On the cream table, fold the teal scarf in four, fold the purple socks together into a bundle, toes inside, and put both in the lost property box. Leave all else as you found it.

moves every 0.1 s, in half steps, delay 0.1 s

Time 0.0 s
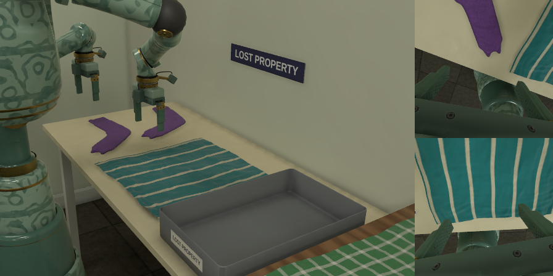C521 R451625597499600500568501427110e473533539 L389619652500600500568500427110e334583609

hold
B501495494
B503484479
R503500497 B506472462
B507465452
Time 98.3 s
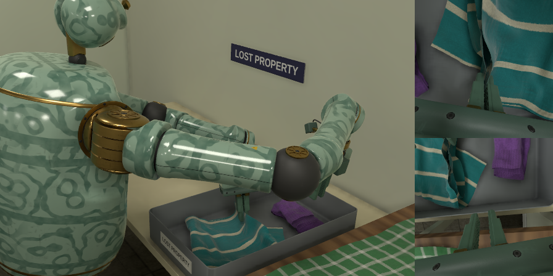C521 R564631496484598510577506564016e536583428 L523662519514598489403511478003e459607571

L478456463509498478500
L488478479506498489500
L496492493
hold
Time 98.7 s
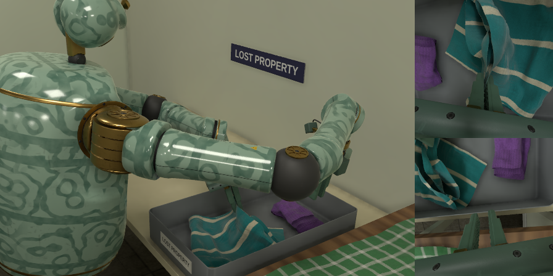C521 R563631496484598510577506564016e535583428 L519652512531595497407530477003e459604573

hold
L500500500499500499500
hold
hold
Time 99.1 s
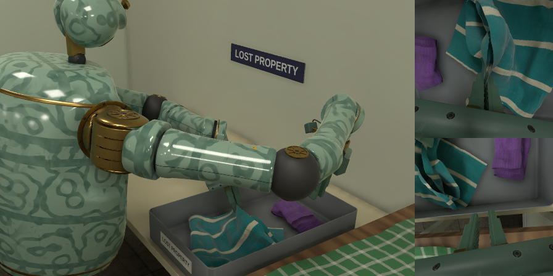C521 R563631496484598510577506564016e535583428 L519652512531595497407530476003e459604573

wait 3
R484516510501480499506 L494498494501500499500
R469536519501458499516 L492496489
R456552529503440497500 L489496483503500497500
R447564534503430497510 L489496480
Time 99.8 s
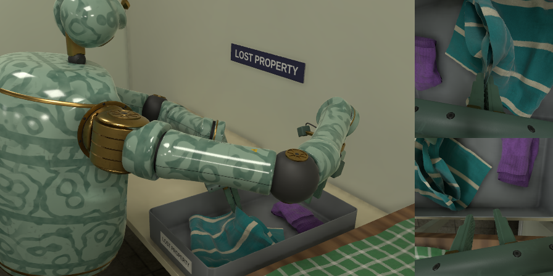C521 R560635498484598508566505575032e536585429 L518651511532595497408530477003e460604572

R446572536503424497500 L488496479501500496500
R447578534504426499504 L488494479
R457578527504442499500 L489496483
R471576519503462500500 L493498490501500499500
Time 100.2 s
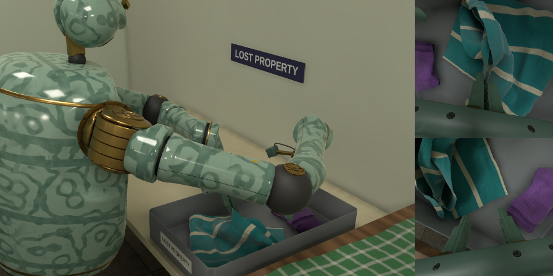C521 R549650505482598502518502598046e535596436 L515651506534594498408533477003e461603570

R486564508501480499500 L497498494
R496554501
R499546499
R499540499
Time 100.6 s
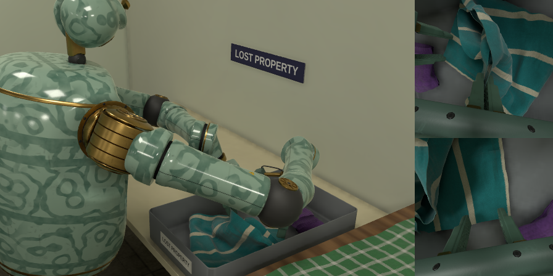C521 R545665508483599499499500600046e532605439 L515650505534594499408533477003e461603569

R500524500
hold
R499506499
hold
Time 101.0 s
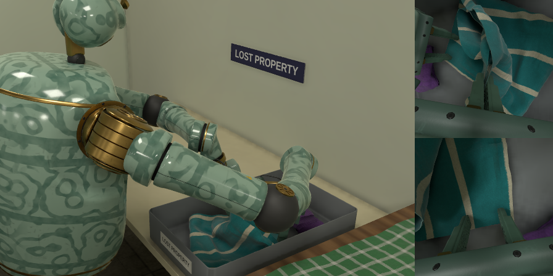C521 R545670508483599500499500600046e531607440 L515650505534594499408533477003e461603569

hold
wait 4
R499506499499500501495
R497506500499500501490
R499508499499502501490
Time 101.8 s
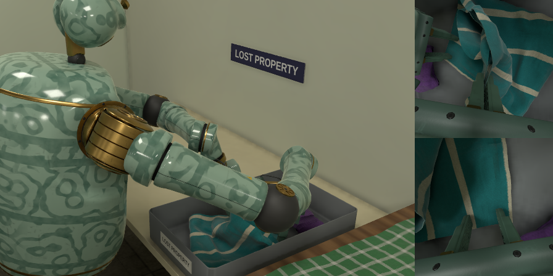C521 R545670508483599500499500600036e531607440 L515650505534594499408533477003e461603569

R500508497499502501490
R499508496499500501490
R497508497499500501490
R497508497500500500490
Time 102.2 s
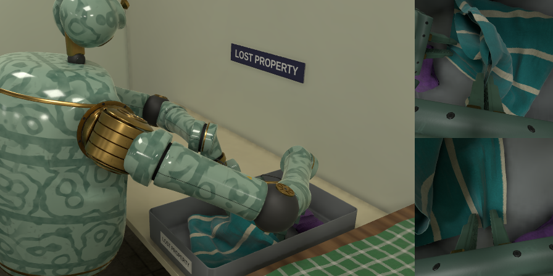C521 R545670508483599500499500600017e531607440 L515650505534594499408533477003e461603569

R500508497500500500492
R500508497499500501494
hold
hold
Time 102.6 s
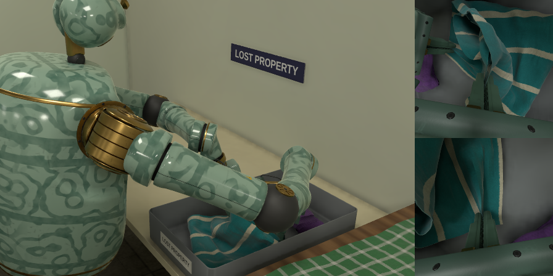C521 R545670508483599500499500600003e531607440 L515650505534594499408533477003e461603569

R491498508500494500500
R481492521500488500500
R472492535500480500500
R465494542500472500500 L499498501
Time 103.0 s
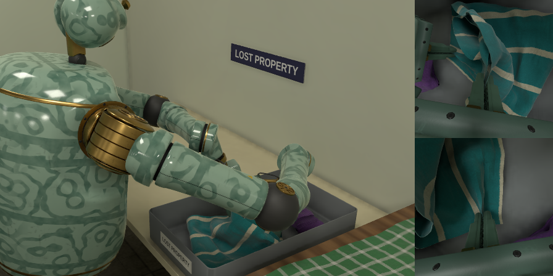C521 R543669511483598499493500600003e531607442 L515651505534594499408533477003e461603569

R461496543500470500500 L499498501
R462498542500470500500
R461498537500472500500
R463498530500476500500
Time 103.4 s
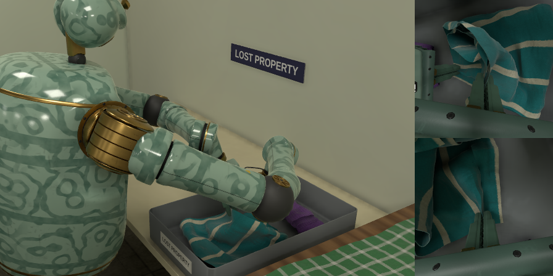C521 R535668521483598495471500596003e530608451 L515650505534594499408533477003e461603569

R476500518500486500500
hold
hold
R501498499500500500500
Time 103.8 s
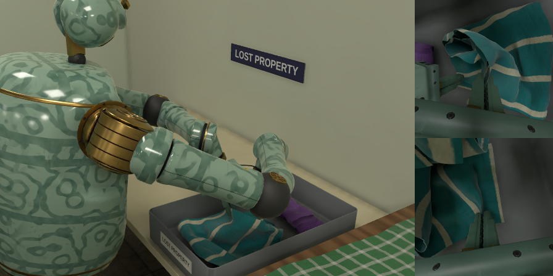C521 R531668524484598493462500593003e529609456 L515650505534594499408533477003e461603569

R500498500
R496500504500498500529
R490502513500496500500
R487502518500494500538
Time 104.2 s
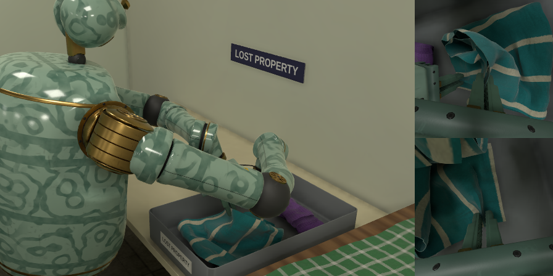C521 R530669524484598493461500592024e529609456 L515650505534594499408533477003e461603569

R488500517
R498490510500500500500
R510466507500506500500
R523438500500516500500
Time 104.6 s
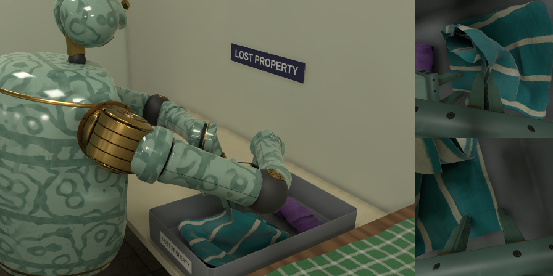C521 R529667527484598493460500592046e529609459 L515650505534594499408533477003e461603569

R540412489501530499500
R554402473501548499500
R565410452500564497500
R565420435500574497503
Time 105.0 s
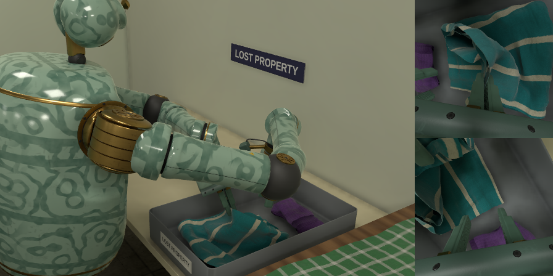C521 R539649524484599498487500599046e534598455 L515650505534594499408533477003e461603569

R557426423499578496500
R546430412497580494506
R536438402496582490500
R526448400495576491505
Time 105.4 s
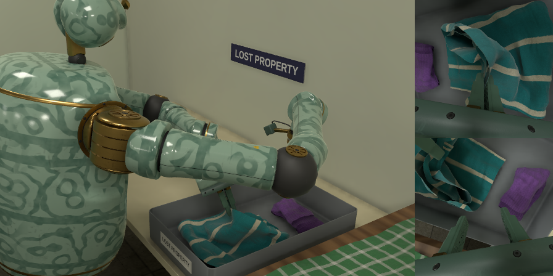C521 R551633506490599506545500589055e537586436 L515650505534594499408533477003e461603569

R516462413493562493500
R507476435493544496500
R502490468496522499500
hold
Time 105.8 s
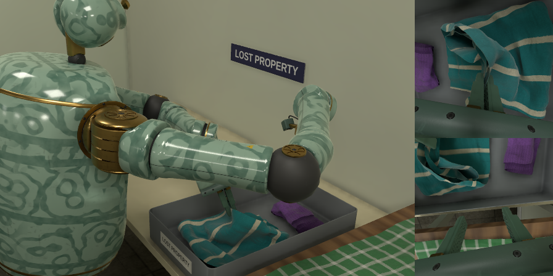C521 R554626490497600505577499563060e533579419 L515650505534594499408533477003e461603569

hold
hold
L512508519493496507500
L526518539486492517500
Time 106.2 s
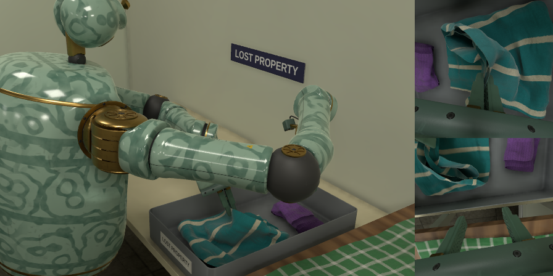C521 R554626489497600504578500563060e533579418 L515651505534594498408532477003e461603569

L533530549483492522500
L533538549483496522500
L527544543484500521500
L522548534485502520500
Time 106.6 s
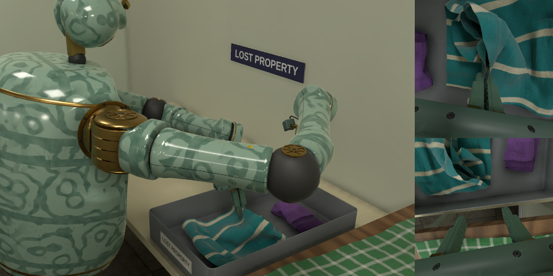C521 R554626489497600504578500563060e533579418 L522658516517598487405513470003e459606571

L518548524490504515500
L512544519494504511500
L505526509497502506500
R499498499
